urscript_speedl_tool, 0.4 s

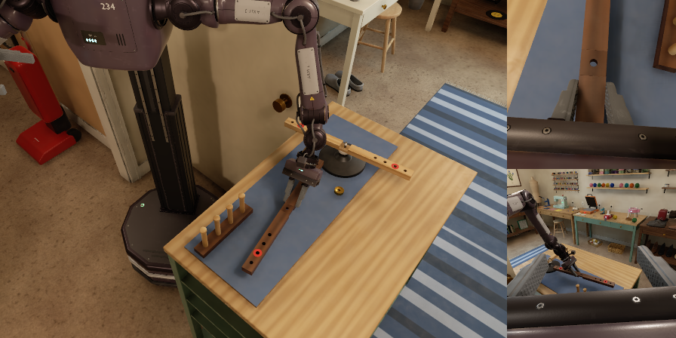R -499 495 713, 99 7 -9, -9 -5 -99, 110. L 122 1011 775, -30 81 -51, -86 0 51, 31. Base. Camera 1087, 0 74 67, 100 0 0

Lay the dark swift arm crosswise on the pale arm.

speedl(in_tool([0.000, 0.000, 0.000, 0.00, 0.00, 0.00]), a=5) # right
rq_move(0) # right
speedl(in_tool([-0.033, -0.019, -0.092, 0.60, 0.00, -0.80]), a=5) # left
rq_move(255) # left
set_base([0.000, 0.000, 0.000])
